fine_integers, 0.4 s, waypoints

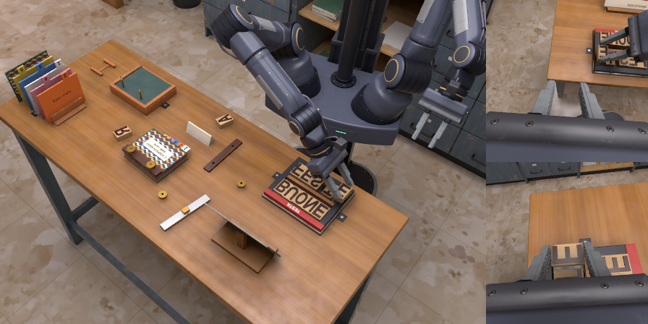R 470 140 74, 18 64 -74, 96 -28 0, 49. L 343 296 216, 62 -17 -76, -27 -96 0, 36. Base. Camera 1305 212 1143, -58 -26 -77, -41 91 0
46977,14038,7379,-20691,-15560,-7920,4856,34343,29609,21638,28371,-3848,10401,3565,0,0,0

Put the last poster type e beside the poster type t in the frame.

46877,13774,6379,-20688,-15561,-7929,3866,34283,29657,21680,28370,-3847,10399,3565,22,5,4
